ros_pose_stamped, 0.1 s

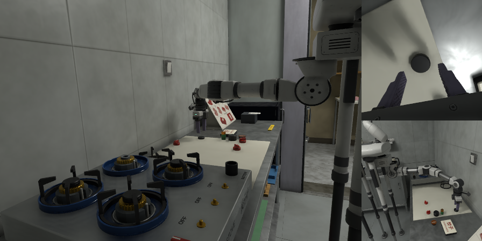R 799 -356 62, 0 0 -100, -17 -99 0, 58. Base. Camera 293 923 372, 44 -88 -18, -90 -44 -5
pose: {position: {x: 0.7994, y: -0.3562, z: 0.0625}, orientation: {x: 0.996, y: -0.084, z: 0.002, w: 0.002}}
gripper: {position: 0.0580}
base: {forward: 0.0000, left: 0.0000, turn_left: 0.000}

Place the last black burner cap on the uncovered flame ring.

pose: {position: {x: 0.8003, y: -0.3559, z: 0.0535}, orientation: {x: 0.996, y: -0.084, z: 0.002, w: 0.002}}
